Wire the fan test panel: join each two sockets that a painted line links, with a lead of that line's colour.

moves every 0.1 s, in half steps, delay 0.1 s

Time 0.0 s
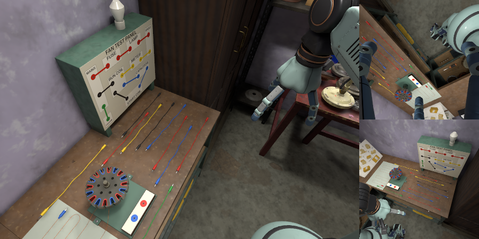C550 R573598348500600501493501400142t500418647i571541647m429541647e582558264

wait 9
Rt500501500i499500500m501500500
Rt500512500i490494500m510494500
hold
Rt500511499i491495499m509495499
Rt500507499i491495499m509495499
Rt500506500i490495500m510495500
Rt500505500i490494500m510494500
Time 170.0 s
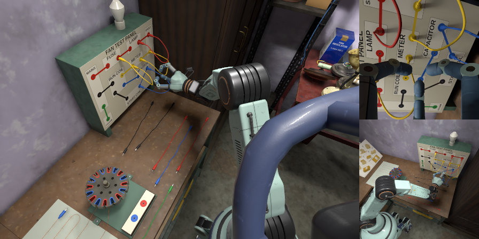C550 R486649442418510557484591461026t500479633i518510632m482511632e544581346

R542494475445514533500
R536488474445514535500
R532482474445516537500
R530478473446516539500
R524474474448514541500
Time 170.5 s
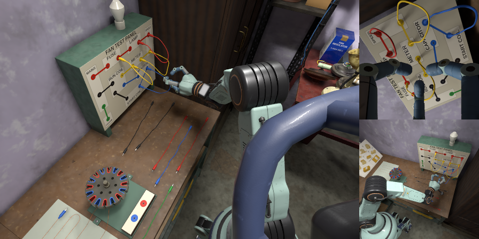C550 R496646435422514562451549428026t500479633i518511632m482511632e547573338

R518470475448512543500
R512468476450512543500
R508464476450512543500
R504462477451510545500
R500464476451510547500
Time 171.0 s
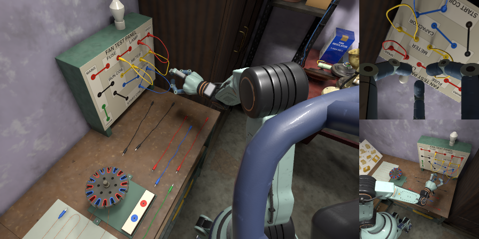C550 R500636428424513564435488425026t500479633i518511632m482511632e549567327

R498464478453508546500
R496464476451508547500
R494466477451506547500
R490468475451504547500
R486472474451504545500
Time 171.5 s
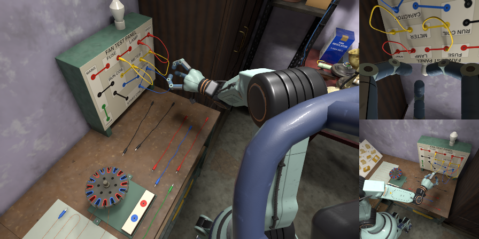C550 R498627421423509564449431448026t500479633i518511632m482511632e550563317

R479478473449502545500
R473484474449500545500
R466490479448500543500
R463496484448498541500
R458498491446498543500
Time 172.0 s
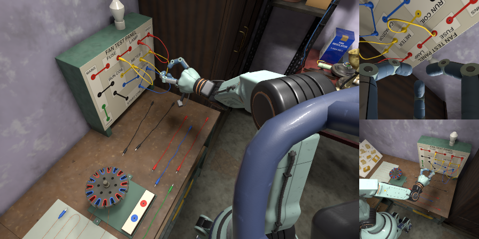C550 R490623415420508560484402492026t500479633i518510632m482511632e549561312

R457500497446498541500
R454502505446496539500
R454500514446496539500
R453500520446498539500
R449502525444498540500
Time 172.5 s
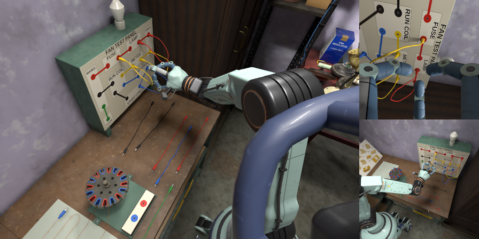C550 R478623417416507554520411542026t500479633i518510632m482511632e546564318

R446502527446496539500
R442500530449496537500
R440500532466494526500
R439502534484492517500
R444502531497494509500
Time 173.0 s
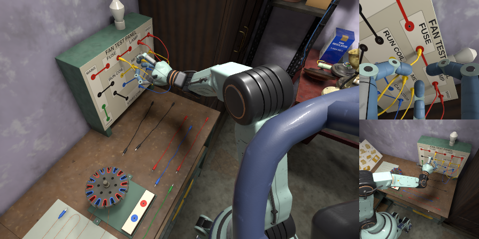C550 R462623425412503547537441572026t500479633i518510632m482511632e539570329

R454500526505494505500
R474500512
R492500503
hold
hold
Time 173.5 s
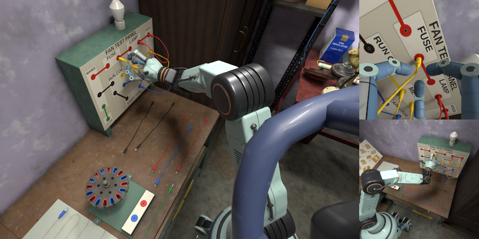C550 R455623428411499545536440572026t500479633i518510632m482511632e536574334

R485500509
R472500515
R466502518
R468500517
R474500514
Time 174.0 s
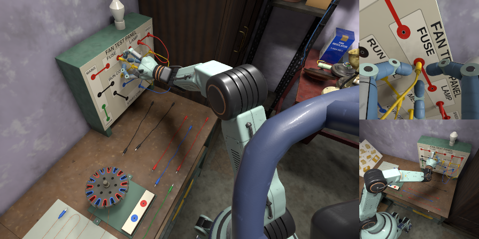C550 R448623432411500545536440572026t500479633i518510632m482511632e533577337

R481500509
hold
hold
Rt500505500i496498500m504497500
hold
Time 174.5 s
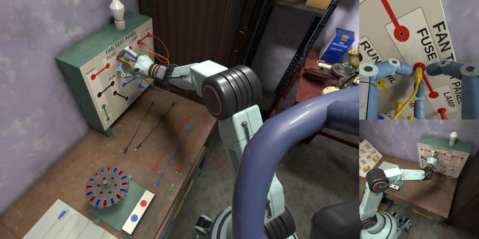C550 R446623433411500545536440572024t500480633i517510632m483510632e532578337

Rt500505500i496498500
Rt500504500i496497500m504498500
Rt500504500i496497500m504498500
Rt500504500i496497500m504498500
Rt500504500i496498500m504498500
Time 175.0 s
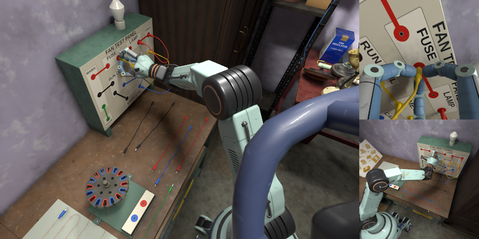C550 R446623433411500545536440572010t500487633i511506632m488507633e532578337

Rt500499500i496498500m500499500
Rt500500499i499500500m500499500
Rt500507495i491495493m510494493
Rt500515490i484491485m518490484
Rt500514490i484491485m518490484
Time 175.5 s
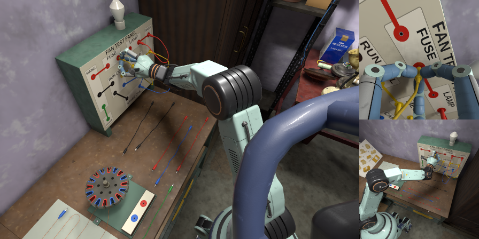C550 R446623433411499545536440572006t500489632i509505632m490506632e532578337

R500500500m517490485
Rt500512491
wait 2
R504500497
R510500496
R515500493t500513491i483490484m518489484
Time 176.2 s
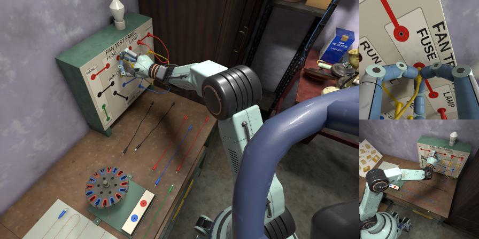C550 R446623433411499545536440572006t500489632i509505632m490506632e533578337

R519502491500500498500t500515489i481488481m520488481
R522512488507500493500t500514489i482489482
R522526486516502487500t500512491i484490485m517490485
R515540491535502478500
R506550497552500471500
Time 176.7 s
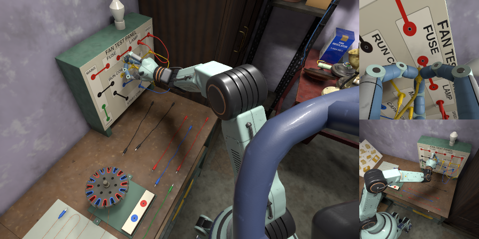C550 R452627430411502546532432566006t500489632i509505632m490506632e534577336

R500552500560498470500t500513491i483489484m518489484
R500550500558498470500t500514489i481488481m520488481
R500546500554500473500t500516487i479487478m522487478
R498544500547500476500t500517487i478487477m523486477
R492536503530498485500
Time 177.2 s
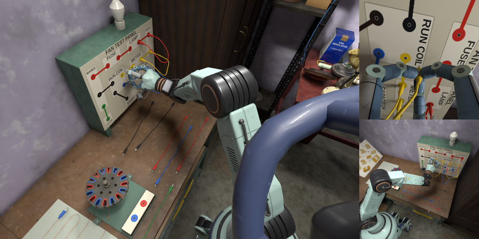C550 R452640430411501546510403520006t500489632i509505632m490506632e531582342

R489530506517498491500
R493518505t500514490i482489482m519488482
R498504502502500498500t500512492i484490485m517490485
R500500500
R500500500500500500500
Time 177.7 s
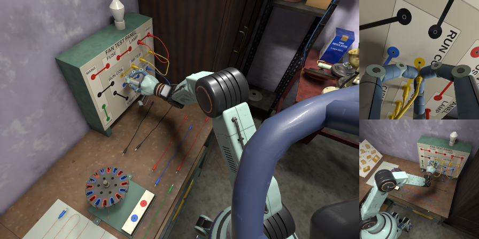C550 R450646431411501545503400509006t500489632i509505632m490506632e530585345

hold
R500500500
hold
R496500501497502494500
R490500502494504489500
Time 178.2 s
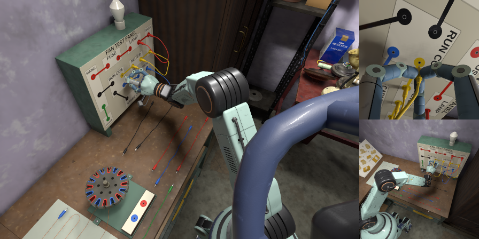C550 R450646431411503546502401510006t500489632i509505632m490506632e530585344

R488500504
R487500506
R487502508
R489500506
R490500504t500513491i483489484m518489483
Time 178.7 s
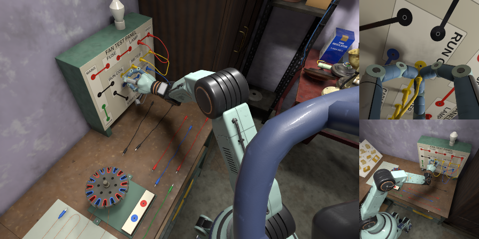C550 R448646432412507547499401512006t500489632i509505632m490506632e529585344

Rt500514490i481488482m520488481
Rt500516488i479487479m522487478
Rt500517487i478487478m523486477
R492500503
R498500500
R504500497
R511500494
R515500493t500514490i482488482m519488481
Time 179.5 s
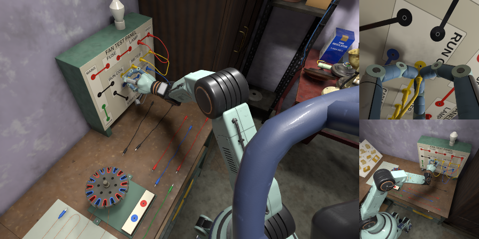C550 R448646432412507547499401512006t500489632i509505632m490506632e529584343

Rt500512492i484490485m517490484
R504500497
R500500500
R500500500
R500500500500500502500
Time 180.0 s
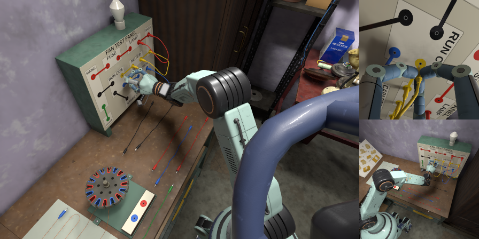C550 R450646431412507547499401512006t500489632i509505632m490506632e530583343

R498500500503498508500
R494500503506496513500
R491500506506498511500
R489498506
R487498504
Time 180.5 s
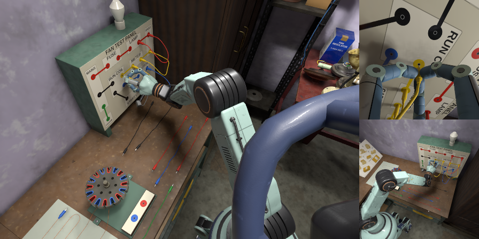C550 R448645432411498546506401508006t500489632i509505632m490506632e528587346

R488500504
R492500503
Rt500513491i482489483m519488482
Rt500515489i480488480m521487479
Rt500517487i478487477m523486476
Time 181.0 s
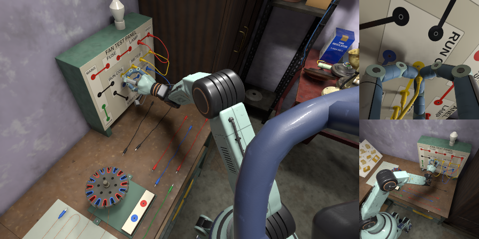C550 R447645432411498546506401508006t500489632i509505632m490506632e528587346

R496500501
R492500503
R487500506
R483500507
R485500507
R483500507
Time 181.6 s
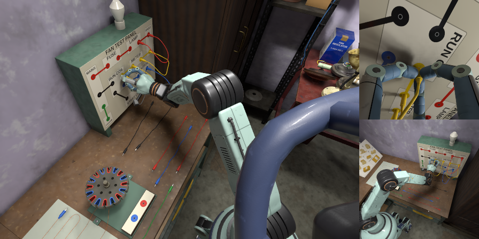C550 R445645433411498546506401508006t500489632i509505631m490506632e527588346

R477500510
R476500512
R479500509t500517486i478487478m523486478
R477500510
hold
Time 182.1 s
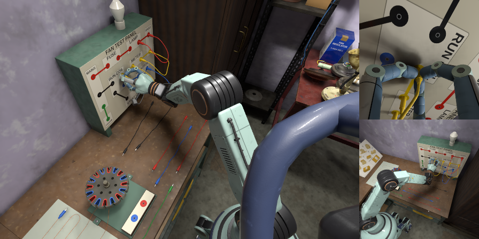C550 R444645434411498546506401508006t500489631i509505631m490506631e526589347

hold
hold
R491500506t500513491i482490485m518489485
R500500500t500505498i493496496m507496496
R500500500t500499500i501500500m499500500
Rt500497500i503502500m498502500
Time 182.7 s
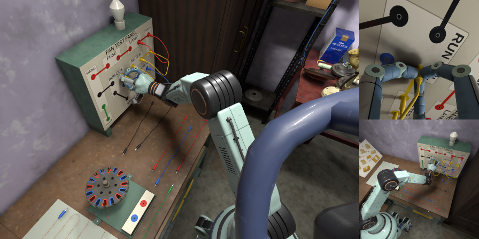C550 R444645433411498546506401508006t500489631i509505632m490506632e526588347

Rt500495500i504502500m497502500
hold
Rt500499500
Rt500499500i502501500m498501500
Rt500499501i502501501
R504500497498500500500t500495501i505503501m495502500
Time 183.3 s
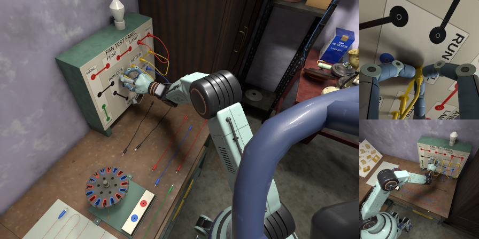C550 R444645434411498546506401508015t500484631i513507631m487508632e526589347

R521496482496502499500t500495501i505503501m495502501
R544488462493504497500t500496501
R563482441491506495500
R574480431489508494500
R584484432487512492500
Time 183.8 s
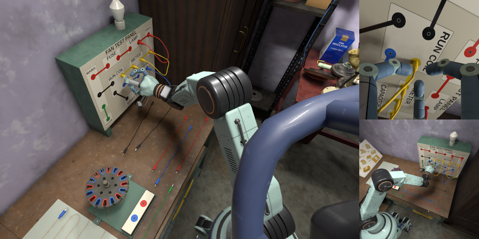C550 R455643424413503549504401514026t500479633i518510633m482510633e533577336

R593490436484518490500
R593494438480530489500
R589494439476538488500
R584496433470542489500
R580498430466544493500
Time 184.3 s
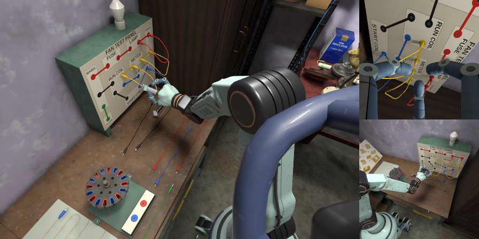C550 R480641408429521567501405531026t500479633i519510633m482510633e545561310

R577498425461544496500
R574500419457542499500
R568512418455534495500
R562528419452524490500
R549552427450512478500
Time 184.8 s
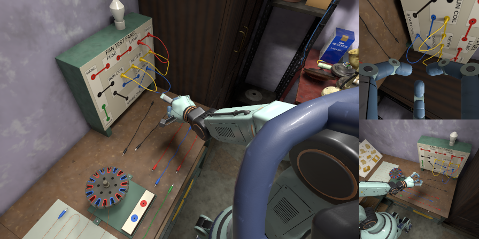C550 R500643387456550574514422561026t500479633i519510633m482510633e562557280

R539572441446504470500
R525582457443506471500
R517588467438512478500
R514584471435522488500
R512578474435530498500
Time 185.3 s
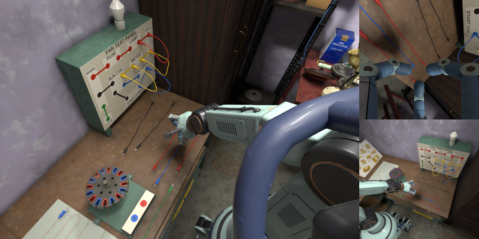C550 R510665373477589540508461592026t500479633i519510633m482510633e556557290

R510574476438534502500
R511576478439534502500
R513578480442534503500
R511582478444532505500
R505582479455518499500
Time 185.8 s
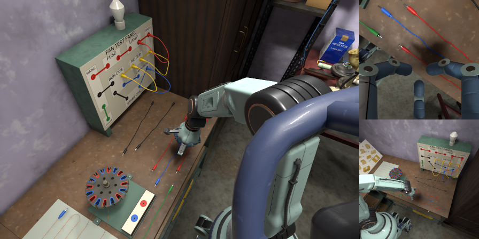C550 R513687365480598491538516591026t500479633i519510633m482510633e543564317

R497578482471504495500
R491568483481498495500
R491554483487496496500
R494528491493496497500
R499510496
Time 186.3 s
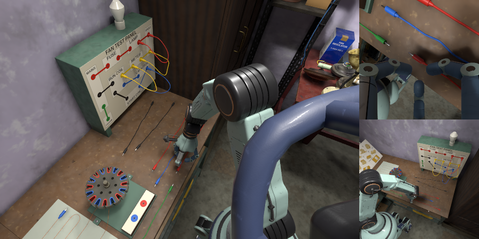C550 R512705360483594469542535584026t500479633i519510633m482510633e536574334

hold
hold
R495514497
R492528489
R490532487
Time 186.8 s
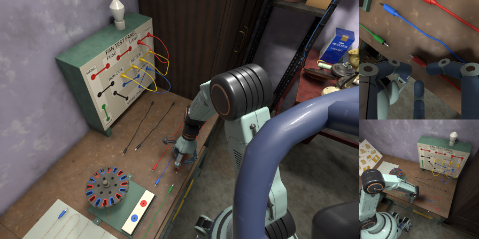C550 R511707359484594469542535584026t500479633i519510633m482510633e534576335

R492532487
R495528493
R498518498
R500510500
hold
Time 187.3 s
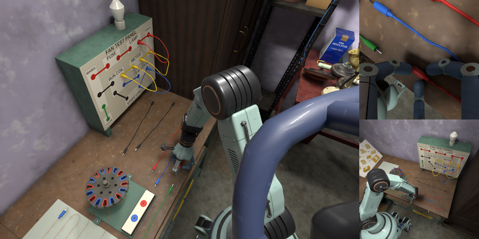C550 R509714357484594469542535584026t500479633i518510632m482510632e532579338

hold
Rt500506500i496499501m504499501
hold
Rt500501500i496499501m504499501
Rt500498500i496498500m504498500
Rt500497500i496498500m504498500
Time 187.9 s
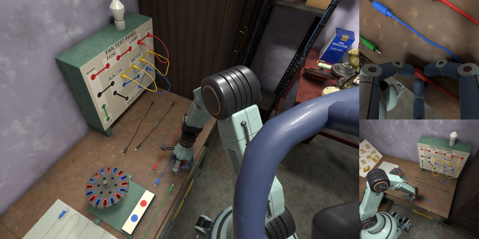C550 R510714357484594469542535584018t500483633i515508632m486508632e532579338

Ri496498501m504498501
Ri496499501m504498501
Rt500502500i499500500m501500500
Rt500504498i497499497m503499497
hold
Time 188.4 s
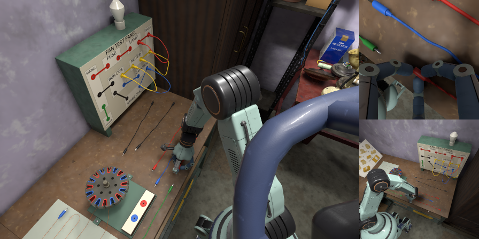C550 R510714357484594469542535584013t500481633i512505633m489505633e532579338

hold
hold
hold
hold
R500484500504500501500
R498466500509500503500
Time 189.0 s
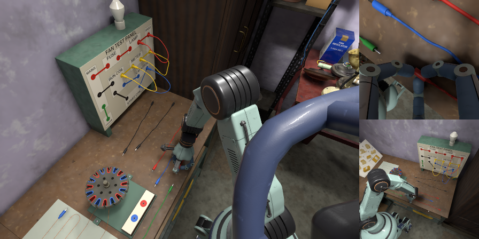C550 R509713357483594470542534584012t500484631i511505631m489505631e532578337

R496448503511502506500t500501500i496499498
R489440508514506510500
R471442521517524516500m504500498
R451450532516542522500
R440468540512550524500i496500498
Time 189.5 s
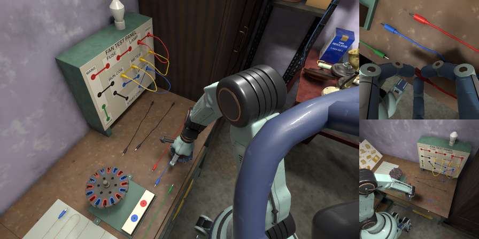C550 R503699362468594487552528580011t500484631i511505632m489505631e539568324

R436488543508552523500
R438498545505552519500
R440502542501550518500
R444502540497548521500
R444502540494548523500
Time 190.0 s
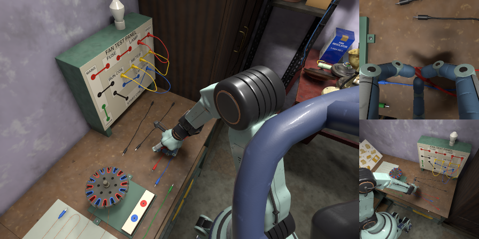C550 R486697374450586509577539550011t500484631i511506632m489506632e535570325

R444504540488548526500
R444502540485546531500
R445502537484544537500
R445504537483544543500
R442506540483542547500
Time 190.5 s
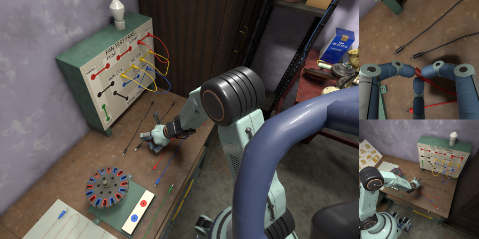C550 R470697384433571522573567508011t500484631i511506632m489506631e529576333

R440506542486538553500
R440506542493534556500
R436508545499532555500
R431514548504528552500
R427518546510522547500
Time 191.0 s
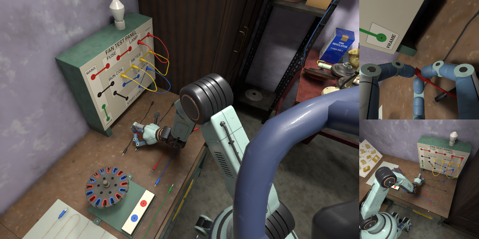C550 R452697397416535542532594486011t500484631i511506632m489506631e517594345

R430522542511510533500
R437526537511500518500i495500498
R448524527510496509500
R460522519507498505500
R477514510503498504500i497499498m503499498
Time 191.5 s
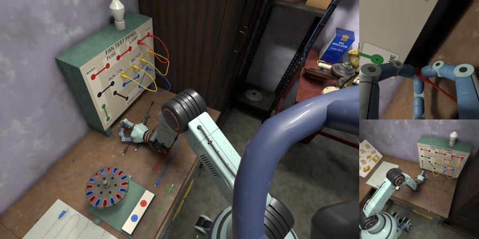C550 R437702406413517546515599493011t500484631i511506632m489506632e508611351

hold
hold
hold
R489500506t500502499i496498497m504498497
R478500512t500505497i492496494m508496494
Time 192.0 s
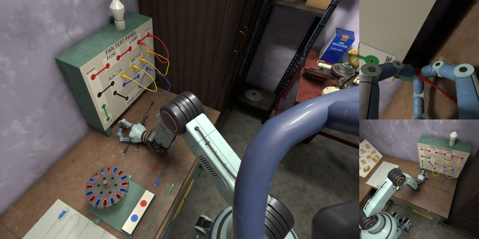C550 R435703407412516545514599493011t500484631i511505631m489505631e507613351

R474500512t500507496i489495493m511495493
R478500512500502502500m511495493
R489492506503502506500
R498484500506500509500i489496493
R504480497508500513500
